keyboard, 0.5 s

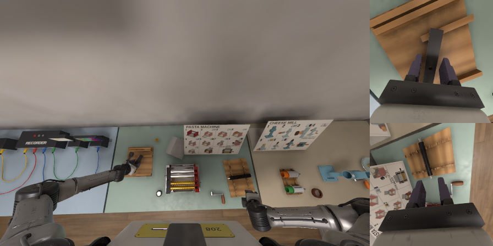R 351 771 -128, 28 92 27, 2 28 -96, 30. L -360 951 49, 20 91 36, 87 1 -50, 41. Base. Head 0 69. Camera 1875, 0 93 36, 100 0 0

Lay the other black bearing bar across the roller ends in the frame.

L> d1 x40
